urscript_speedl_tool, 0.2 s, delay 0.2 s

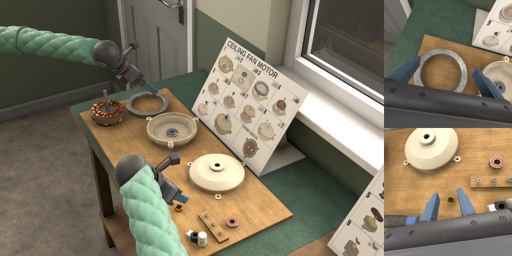R -39 864 861, 48 77 42, 66 -1 -75, 37. L -166 821 1376, 56 75 34, 53 -1 -85, 110. Base. Camera 936, 0 60 80, 100 0 0

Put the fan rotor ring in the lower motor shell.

speedl(in_tool([0.000, 0.000, 0.000, 0.00, 0.00, 0.00]), a=5) # right
rq_move(169) # right
speedl(in_tool([0.000, 0.000, 0.000, 0.00, 0.00, 0.00]), a=5) # left
rq_move(0) # left
set_base([0.000, 0.000, 0.00])
